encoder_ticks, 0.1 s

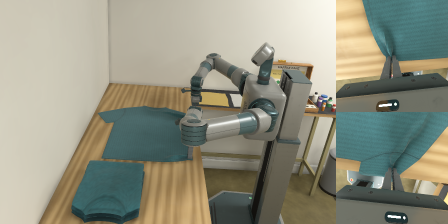R joints 96 68 -107 142 -97 82 -109, 387 -313 14, 0 0 -100, 6 -100 0, 5. L joints 96 40 -106 138 -96 79 -78, 407 160 14, 1 0 -100, 6 -100 0, 5. Torso joints 600. Base. Camera 493 1628 977, 3 -90 -44, -100 -6 6
3146,2817,835,3661,942,2976,809,5,3142,2502,844,3622,953,2946,1160,5,600,0,0,2048

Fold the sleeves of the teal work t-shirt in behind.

3142,2814,834,3661,940,2973,812,7,3140,2498,843,3620,952,2945,1163,6,600,0,0,2048
